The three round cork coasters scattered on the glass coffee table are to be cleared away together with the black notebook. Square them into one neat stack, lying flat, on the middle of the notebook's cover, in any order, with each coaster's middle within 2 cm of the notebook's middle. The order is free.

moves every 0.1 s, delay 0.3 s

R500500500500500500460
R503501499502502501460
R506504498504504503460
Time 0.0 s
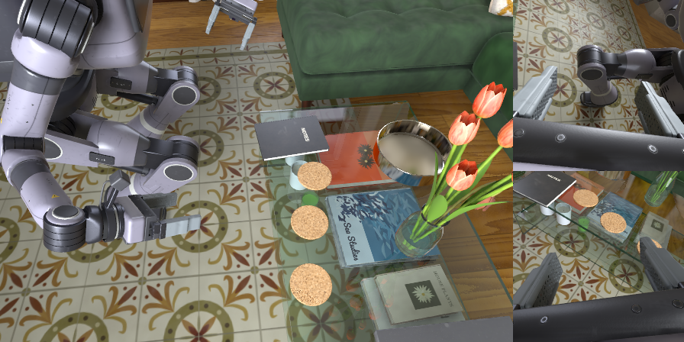C554 R465651336578546543561464429094e374636365 L478637464466543416409461517094e437632547

R513508496509509507500
R520511494514514511500
R524513493517517513460
R526514492518518513460
R526515492518519512460
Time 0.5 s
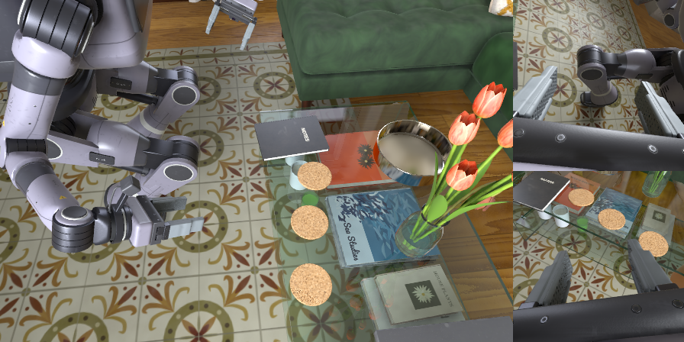C554 R471654334578550538552484416054e377637363 L478637464466543416409461517094e437632547

R526515491518520512460
R526515492518521512473e521510497
R526515492518521512500e523510498
R525515492518521511500e524509499
R525514491518521509500
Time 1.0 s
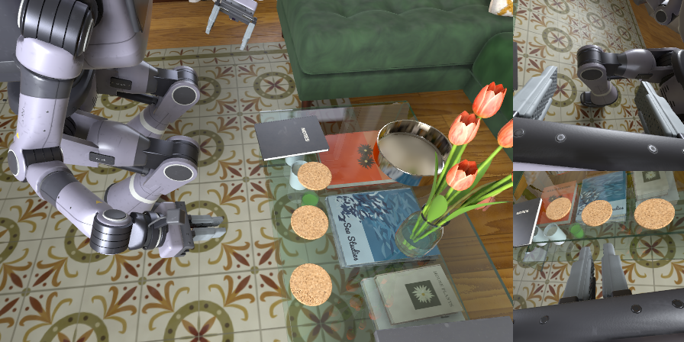C554 R485662330578555529521521404003e386641359 L478637464466543416409461517094e437632547

R526514492518522509500
R526515492517522509500
R526515491517522508500
R525515492518522507500
R528516492518523507500
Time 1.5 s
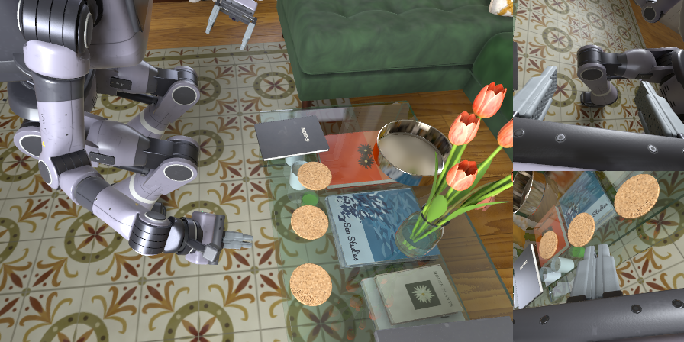C554 R500671325576562517474554420003e400646359 L478637464466543416409461517094e437632547

R531518490517524507500e539506509
R534519489517524506500
R535519490517524504500
R537520489516524504500
R537521489516523504500
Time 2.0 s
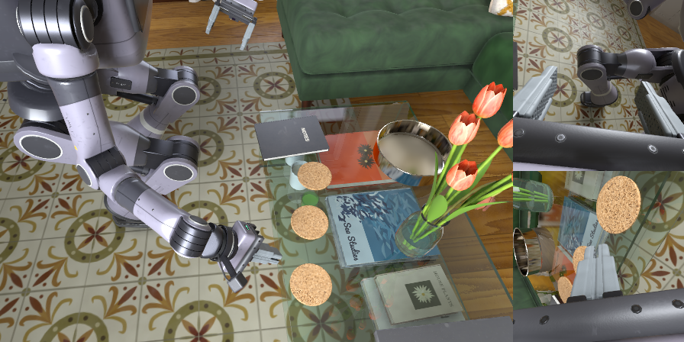C554 R515679320574567508442569456003e419649362 L478637464466543416409461517094e437632547

R531517491513519503500
R522512493509514502500
R513507495504508501500
hold
hold
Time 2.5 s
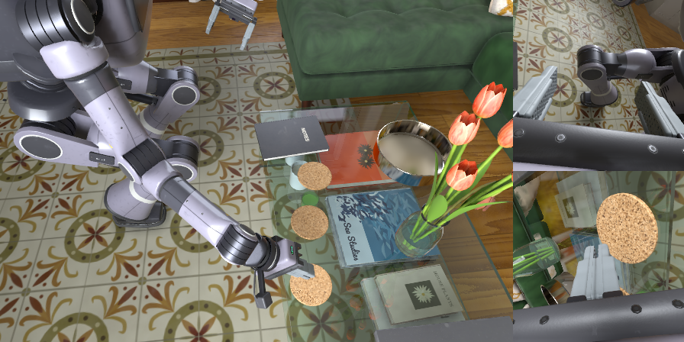C554 R533689315571571499429571501003e440646364 L478637464466543416409461517094e437632547

R501501500500500500500
R508504499
R517506499
R527509498e521487486
R534513498e526481479
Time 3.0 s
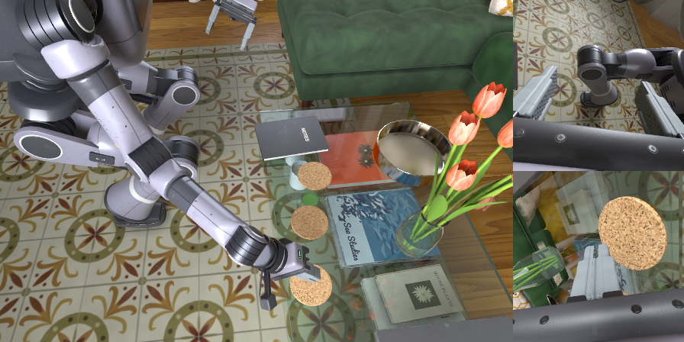C554 R536690314571571498429571502003e442645363 L478637464466543416409461517094e437632547

R529515497e526479480
R519516498
R510515499
R503513500
R496508500
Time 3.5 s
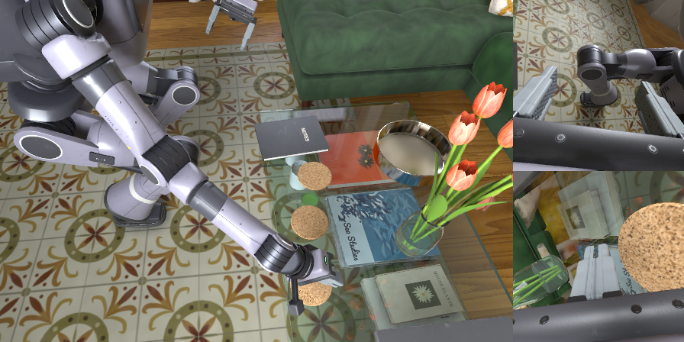C554 R550698314571571498429571502003e455635355 L478637464466543416409461517094e437632547

R489503500
R483502501
R478502501
R476502501
R476503502
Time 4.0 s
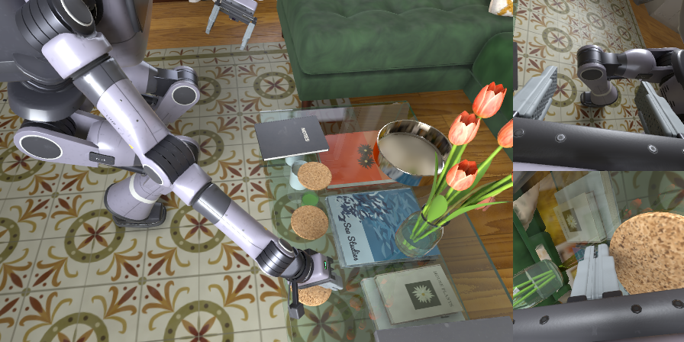C554 R547700314571570498430571501003e453636355 L478637464466543416409462517094e437632547

R480503502
R484502501
R490496501
R493490501501500499500
R486489501500500492500
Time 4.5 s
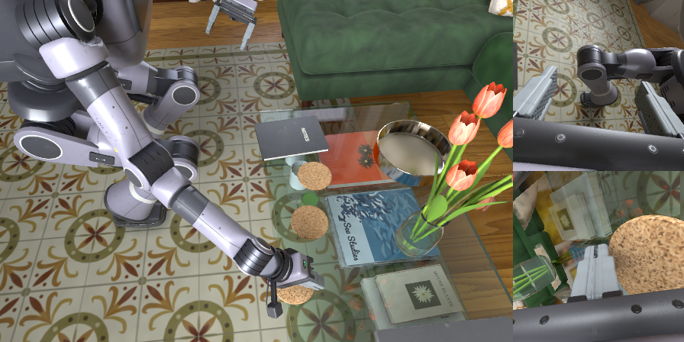C554 R536700314571570498430571501003e442643357 L478637464466543416409461517094e437632547

R475493501500500486500e468513514
R469497502500500484500
R467497501499500483500
R468499501499500483500
R469501500500500483500
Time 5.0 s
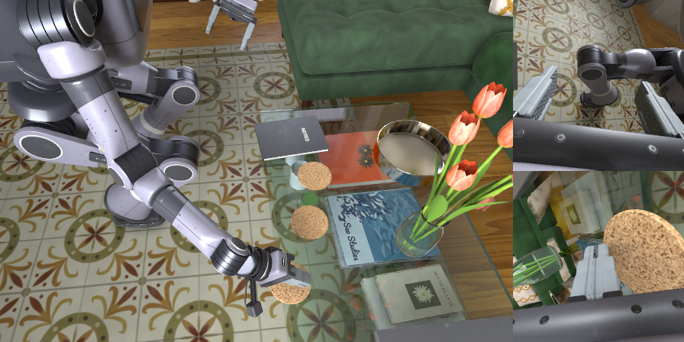C554 R526696314582558498442582502003e429648362 L478637464466543416409461517094e437632547

R469504500500499483500
R471506500499500484500
R477505501499500486500
R484503501500500490500
R492501500500500495500
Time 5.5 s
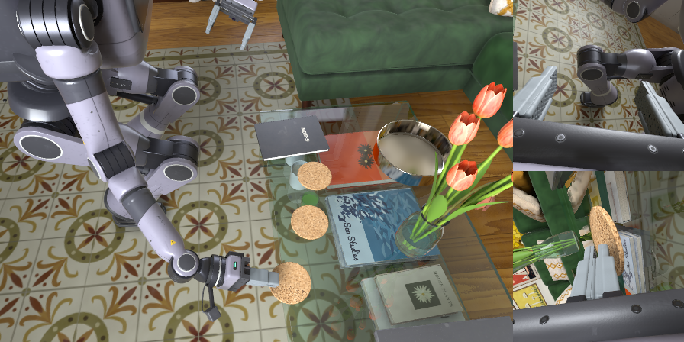C554 R508697315596527498473596501003e418650368 L478637464466543416409461517094e437632547

hold
R500500500
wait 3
R500500500500500500540
R500500500500500500540
R500500500500500500540
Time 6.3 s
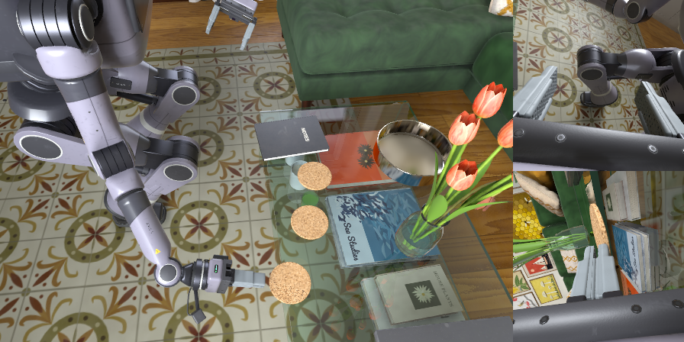C554 R505698315598521498479598501003e418651369 L478637464466543416409461517094e437632547

R500500500500500500540
R500500500500500500540
R500500500500500500527
hold
hold
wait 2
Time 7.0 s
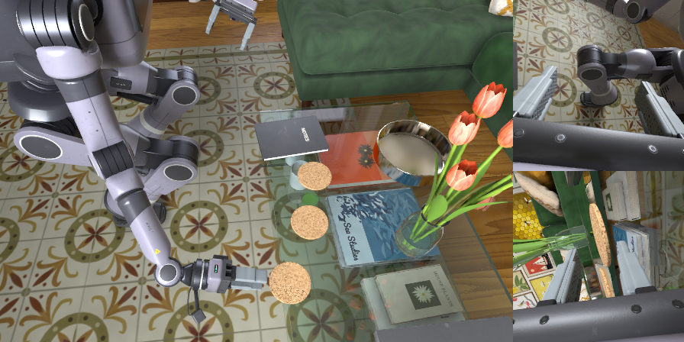C554 R505698315598521498479598501048e418651369 L478637464466543416409461517094e437632547

R503500500
R508500501
R514501501e513499499
R518501501e516499498
R519500501
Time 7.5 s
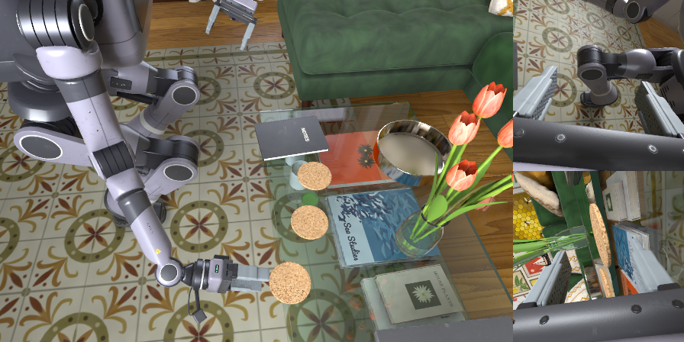C554 R506698315598521498479598501070e419650369 L478637464466543416409461517094e437632547

R516500501
R511500500
hold
hold
hold
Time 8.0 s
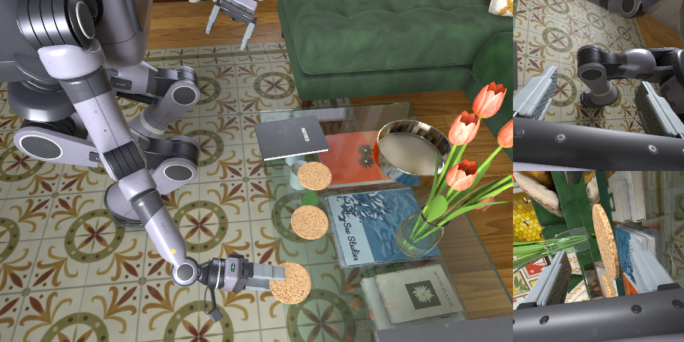C554 R515698315598521498479598501070e425650367 L478637464466543416409461517094e437632547

R500500501500500500460
R500500500500500500460
R500500500500500500460
hold
R500500500500500500460
R500500500500500500462
hold
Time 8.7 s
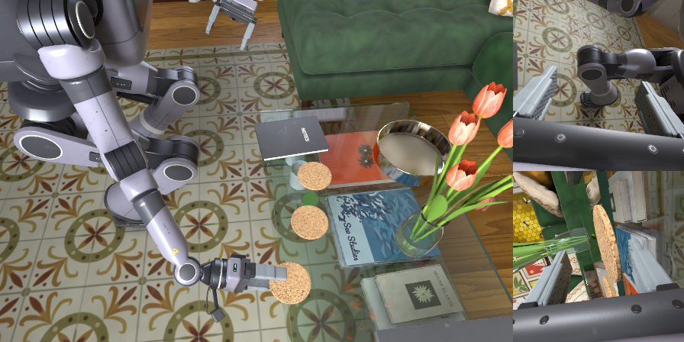C554 R515698315598521498479598500038e425650367 L478637464466543416409461517094e437632547

hold
hold
hold
hold
hold
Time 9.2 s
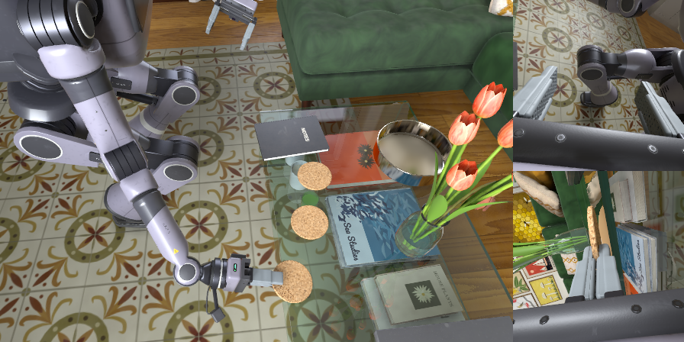C554 R515698315598520498480598500005e425650367 L478637464466543416409461517094e437632547

hold
hold
R499502500
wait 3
R503497505500498502500
R508491510500496502500
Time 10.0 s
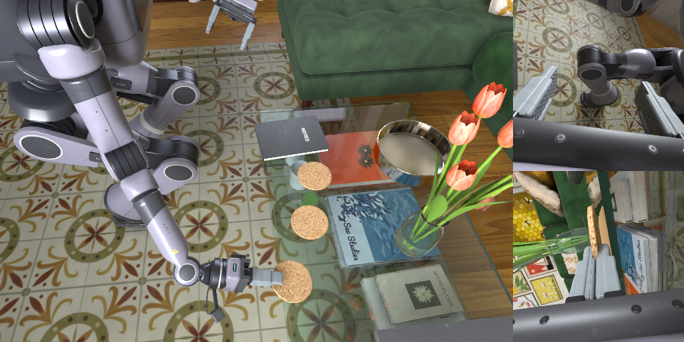C554 R515698315598520498480598500005e426650367 L478637464466543416409461517094e437632547

R514482518499493502500
R517476525499491502500
R515478535499489502500e493502510
R511484544499488502500e493502513
R507491550499487502500e489502513
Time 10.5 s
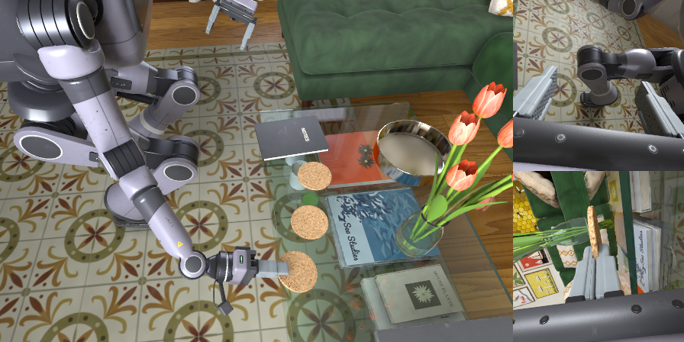C554 R520691323597524507476597497005e423650369 L478637464466543416409461517094e437632547

R503496553499487502500e483502507
R501498554499488502500e480500501
R500498556499488503500e482499499
R501498555499487503500e486499497
R501499554499487502500e490499495
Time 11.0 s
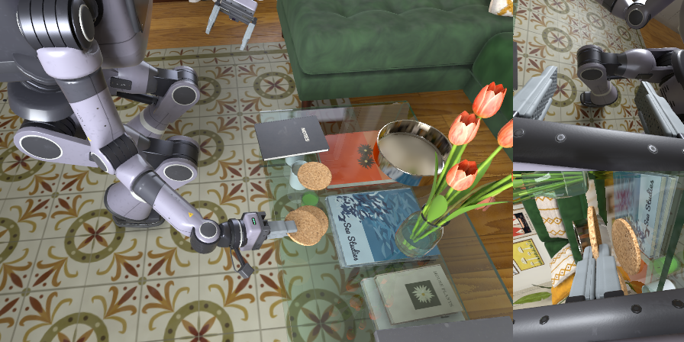C554 R523686350592528527474596489005e415651374 L478637464466543416409461517094e437632547

R500499554499487502500e494500499
R499498555499487503500e499500506
R500498555499488503500
R501498554499488503500e504500501
R500499554499488503500e506500495
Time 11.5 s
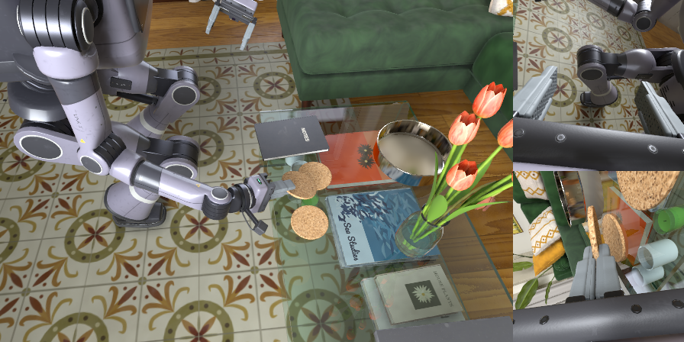C554 R523686380581534547472594481005e411651374 L478637464466543416409461517094e437632547

R499498554499487503500e509501500
R499498554499487503500
R500499552499488503500
R501501547499489502500
R502505540499491502500e517499500
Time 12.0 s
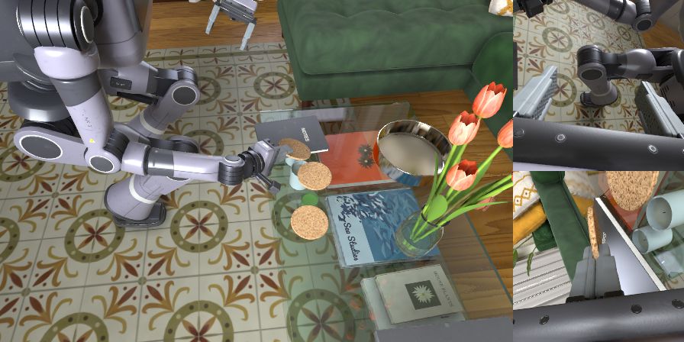C554 R523685409566539564472592472005e415651376 L478637464466543416409461517094e437632547

R503509526499495501500e514499498
R504510513
R503506506
R501502502
hold
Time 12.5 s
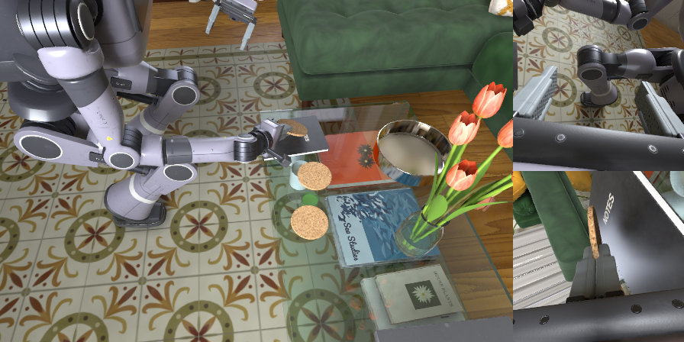C554 R525688428557542571474591467005e423651378 L478637464466543416409461517094e437632547

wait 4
R500499500
hold
hold
hold
R500502500
R500505499
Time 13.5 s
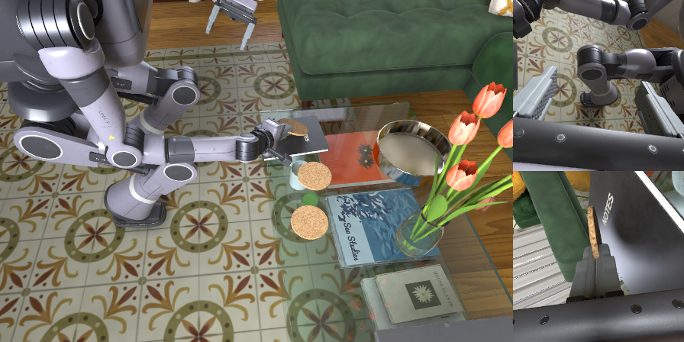C554 R525688428557542571474591467005e423651378 L478637464466543416409461517094e437632547

R500505500
R500505500
hold
hold
hold
hold
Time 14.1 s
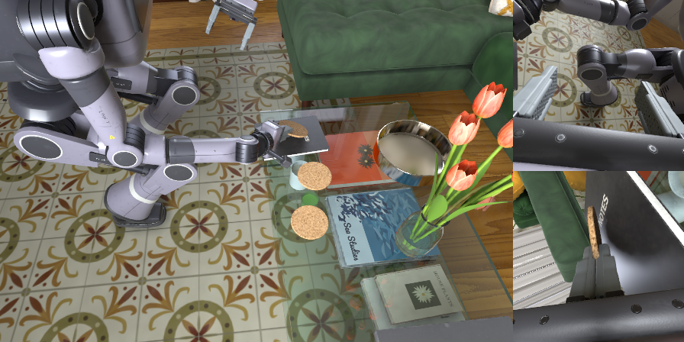C554 R525690428557542571474591467005e424651379 L478637464466543416409461517094e437632547

R500501500500500501514
hold
hold
R500501500499500500500
R500500500
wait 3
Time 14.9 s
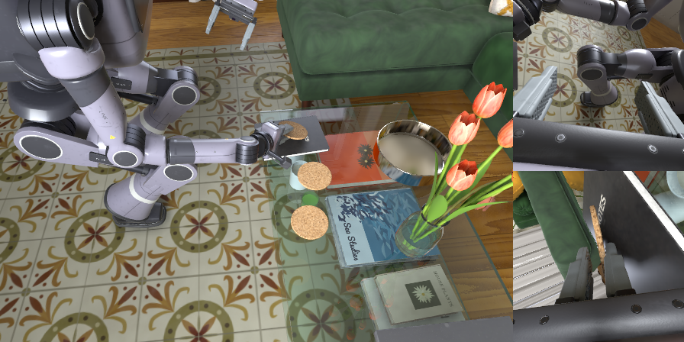C554 R525691428557542571474591467019e424651379 L478637464466543416409461517094e437632547

R499502500494500505500
R498504497489500509500
R493506490492500506500
R486508482497500502500
R482505478
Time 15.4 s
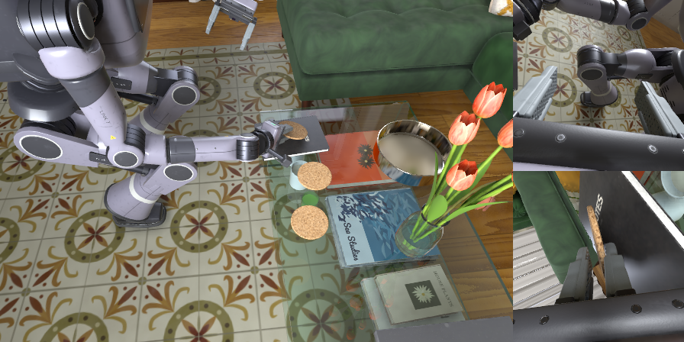C554 R524691427553553566467585458019e424651378 L478637464466543416409461517094e437632547

R482497477
R487482478
R496470480500502501500
R513478479498508503500
R528495476496513505500
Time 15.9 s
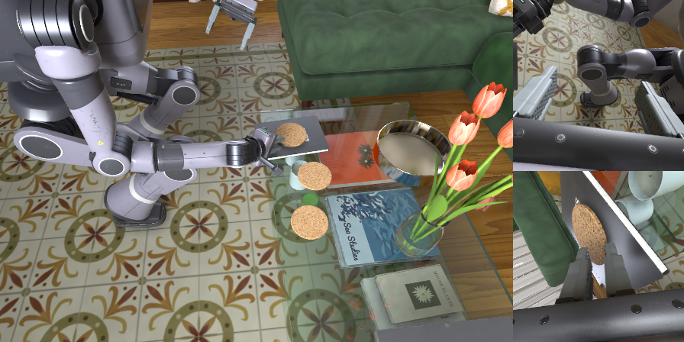C554 R516688415553555565466584457019e416651370 L478637464466543416409461517094e437632547

R536504475495516506500
R538507474495517507500
R539508472495517506500
R536508474495515506500
R528506480496512505500
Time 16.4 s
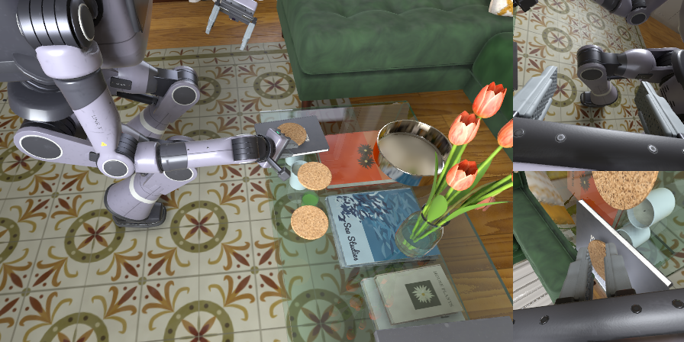C554 R530686403560564548449577462019e425651372 L478637464466543416409461517094e437632547

R518503487497509503500
R509502494
hold
R500500499
hold
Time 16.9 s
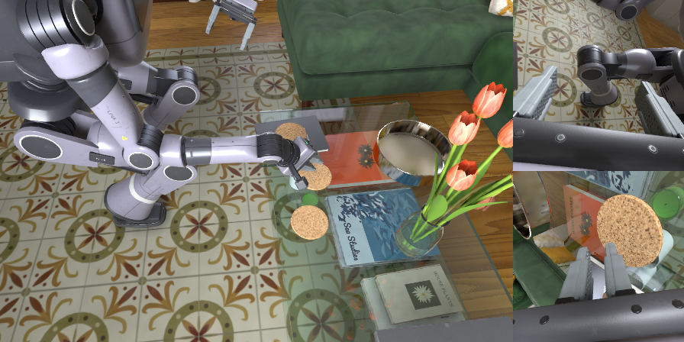C554 R543689394563571532437571469019e436649376 L478637464466543416409461517094e437632547

R501500500500500500488
R508503504
R516506508
R525510512499500500500
R531512514
R527514512
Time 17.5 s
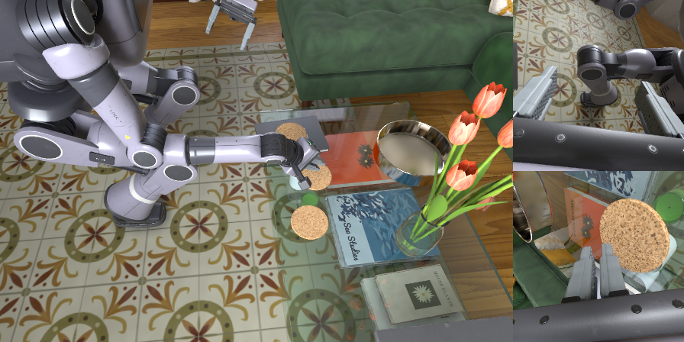C554 R548691396563571532437571469004e440648377 L478637464466543416409461517094e437632547

R519515508
R511516505
R503514502
R494508498
R488502494
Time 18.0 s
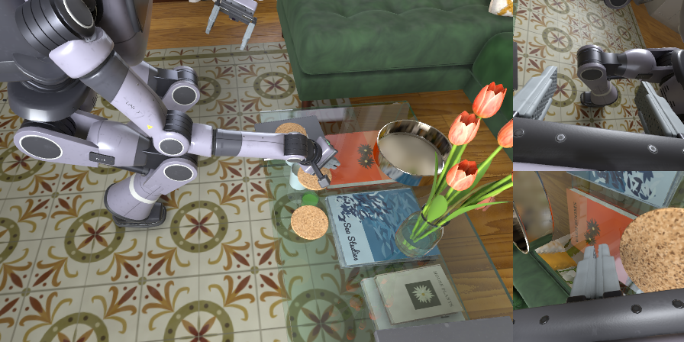C554 R559698401563571532437571468004e454642381 L478637464466543416409461517094e437632547

R482501490
R478501488
R476502488
R475503488
R474503488e474508495
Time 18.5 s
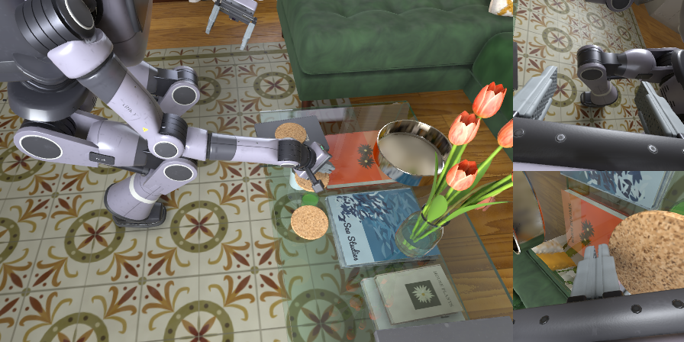C554 R551700397564570531437571468003e447646378 L478637464466543416409461517094e437632547

R474503488
R475503488
R475503487
R475503487
R475503488
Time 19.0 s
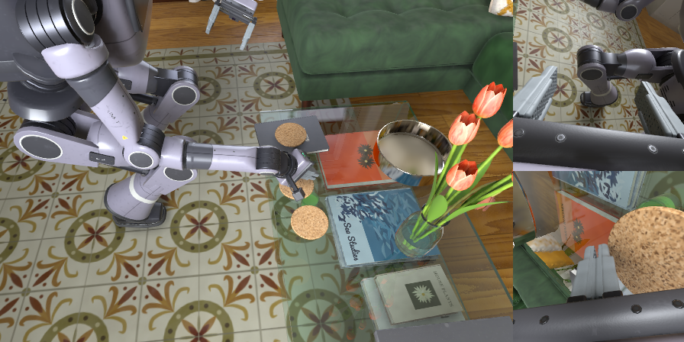C554 R539699391564570532438572469003e433650375 L478637464466543416409461517094e437632547

R478504490
R484502492
R489496494500500501500
R492490496501500500500
R487489493504499494500
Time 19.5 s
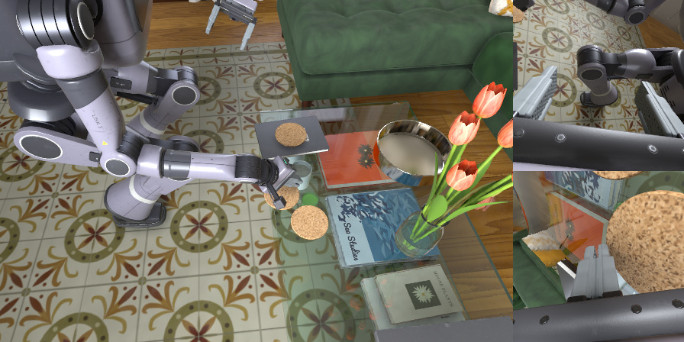C554 R528699386564570532438571468004e422651371 L478637464466543416409461517094e437632547

R478493489506498489500
R472496486507498486500
R471496485508498485500
R471499484509498485500e469492487
R473502484508498486500e477496503
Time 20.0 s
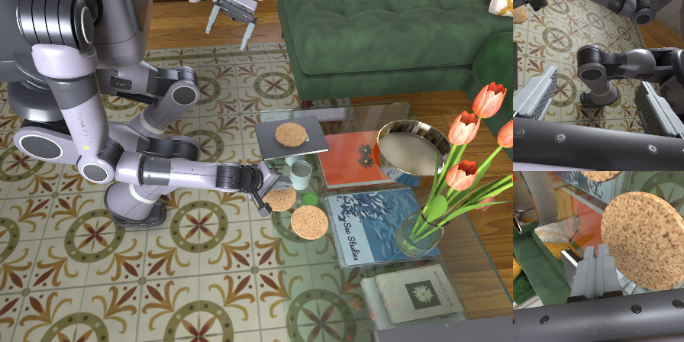C554 R519695381572558538449581473004e409649364 L478637464466543416409461517094e437632547

R474505485508498486500
R475506486508498485500
R480505488507498487500
R486502492505499490500
R494500496
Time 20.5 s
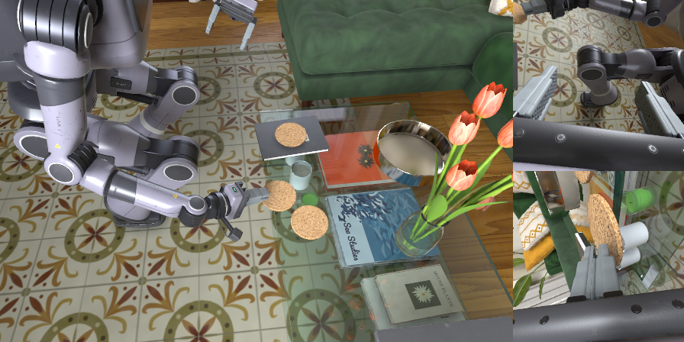C554 R503697372583528548476596486004e397647366 L478637464466543416409461517094e437632547

hold
R500500500
hold
hold
hold
R500501500
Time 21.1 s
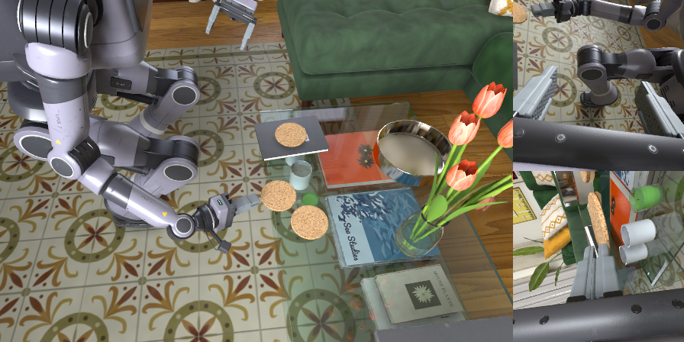C554 R501697370584521550482598489004e398648368 L478637464466543416409461517094e437632547

R500501500500499500500
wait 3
R500501500500500500540
R500501500500500500540
R500500500500500500540
R500500500500500500540
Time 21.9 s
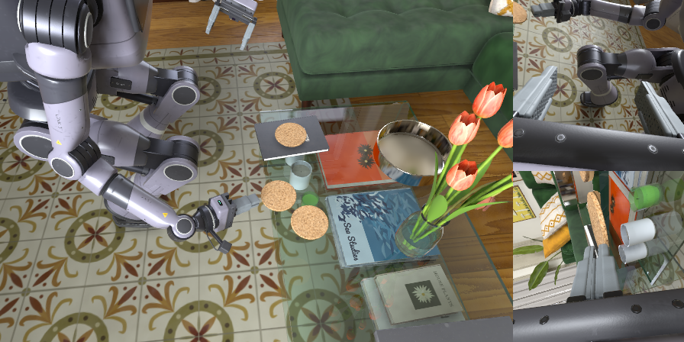C554 R501698370584521550482598489004e398648368 L478637464466543416409461517094e437632547

R500500500500500500537
hold
hold
hold
R503500502
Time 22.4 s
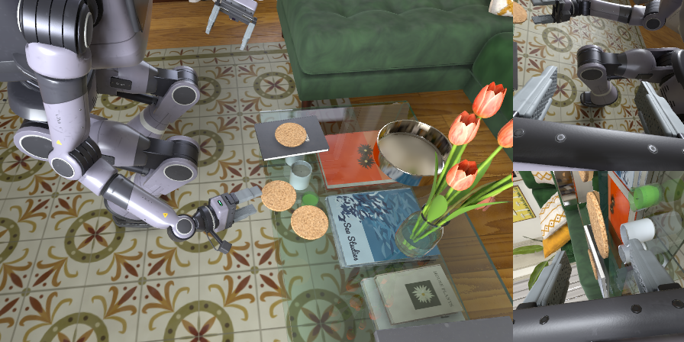C554 R501698371584521550482598489070e398648368 L478637464466543416409461517094e437632547

R508500505
R513500508
R516500509
R516501509
R515500508
R510500506
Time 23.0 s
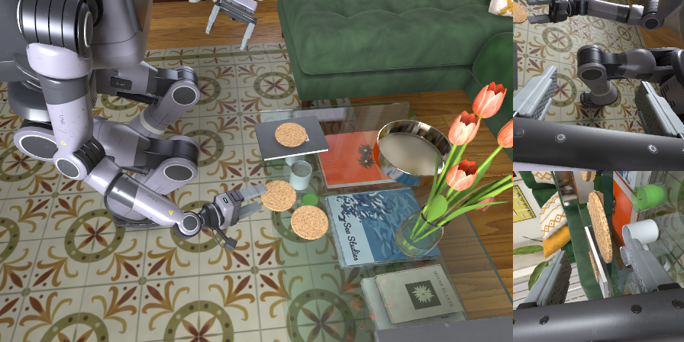C554 R506698373584521550482598489070e402649368 L478637464466543416409461517094e437632547

R505500502500501500500
hold
hold
hold
hold
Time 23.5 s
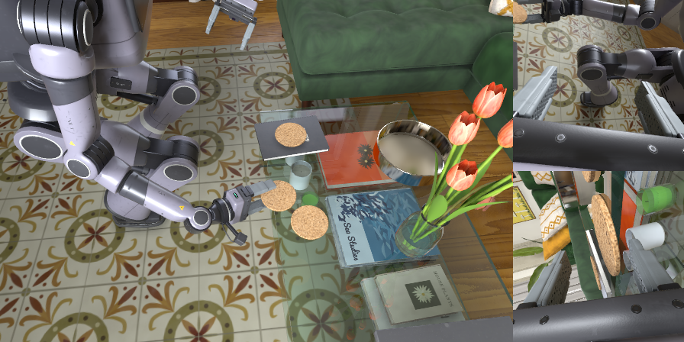C554 R510698376584521550482598489070e405650369 L478637464466543416409461517094e437632547

R499500500500500500460
R499500500500500500460
R500500501500500500460
hold
R500500500500500500460
R500500500500500500465
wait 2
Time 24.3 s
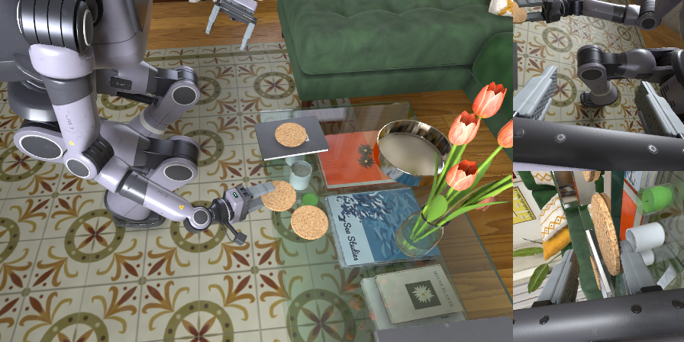C554 R510698376584521550482598489030e405649369 L478637464466543416409461517094e437632547

hold
hold
hold
hold
hold
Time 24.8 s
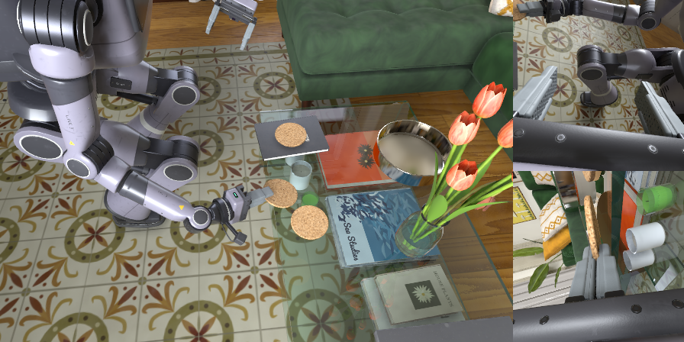C554 R510698376584520550483598489005e405649369 L478637464466543416409461517094e437632547

hold
R504495502500499501500
R509488506499498501500
R516479513499497501500
R519474520499495501500
R516478533499493502500e507500495
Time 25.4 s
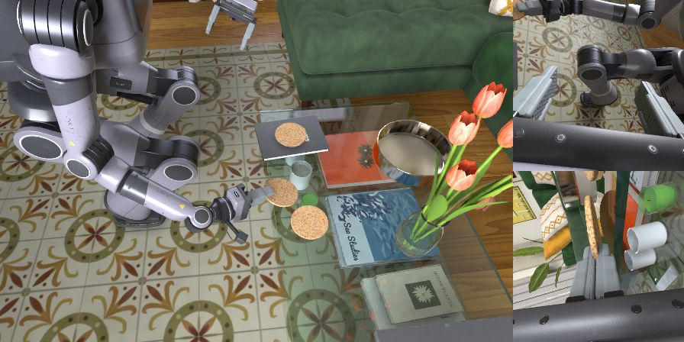C554 R512695377583521551482598489005e405649368 L478637464466543416409461517094e437632547

R511486545498491502500e509501500
R507492553498490502500e510502502
R504495554498489503500e512502502
R503496555498489503500e515503505
R502497554498489503500e517502507
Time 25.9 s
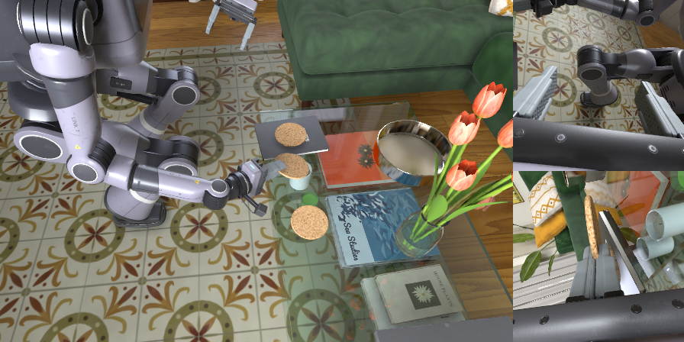C554 R519686400573527563480596482005e409649366 L478637464466543416409461517094e437632547

R502499547498490502500e518502508
R503502540498492502500e518502509
R504507528499495501500e514502510
R504511516e510501510
R503512508e507501509
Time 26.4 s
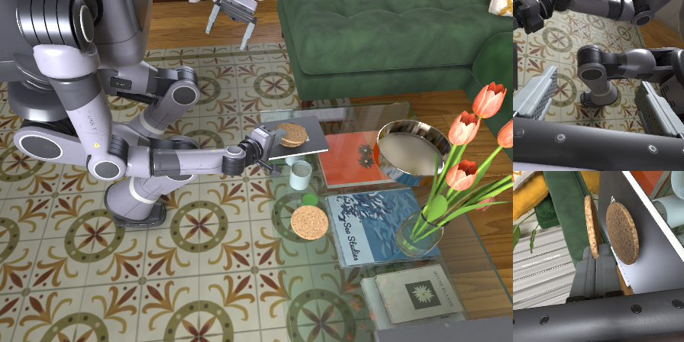C554 R521685424561532573480595476005e418651370 L478637464466543416409461517094e437632547

R503511505
R502507502
hold
R500500500
hold
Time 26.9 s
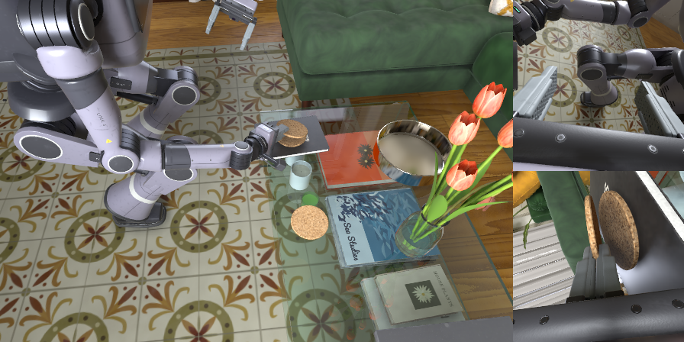C554 R522691429560532574480595475005e422651374 L478637464466543416409461517094e437632547

R500500500499500501514
R500500500
R500500500500500500500
hold
hold
hold
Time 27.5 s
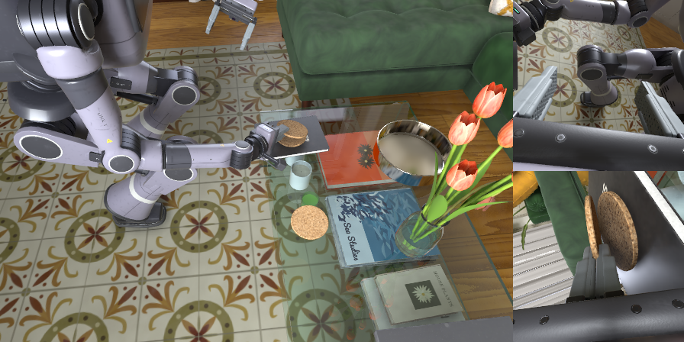C554 R522690429559533573479594474005e422651374 L478637464466543416409461517094e437632547

hold
hold
hold
R499502499494500505500
R498504497489500509500
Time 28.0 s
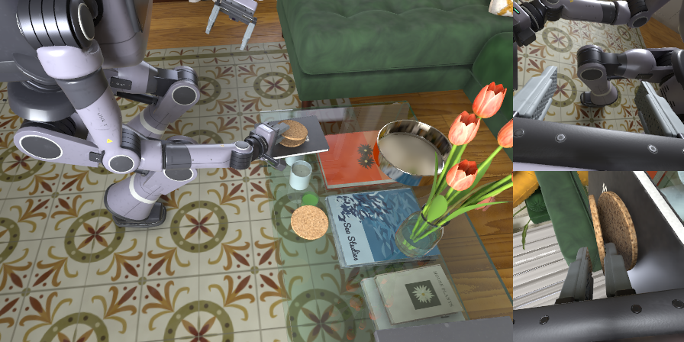C554 R522691429559533573479595475019e422651374 L478637464466543416409461517094e437632547

R494503490489500509500
R487502483492500507500
R482500478495500504500
R481495476
R485481478
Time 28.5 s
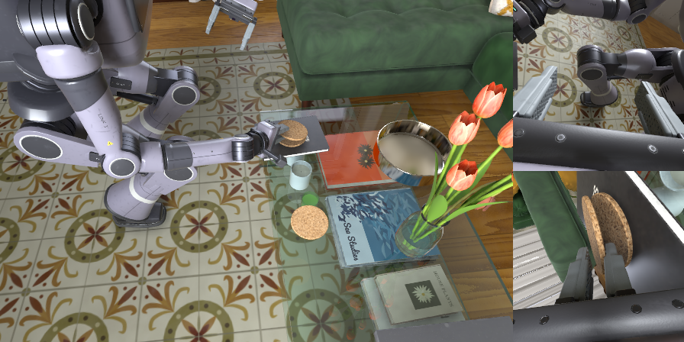C554 R520692426555549568469587462019e421650368 L478637464466543416409461517094e437632547

R492470479500501500500
R504478469499506502500
R514493456498511504500
R519503450497513505500
R521506449496513505500
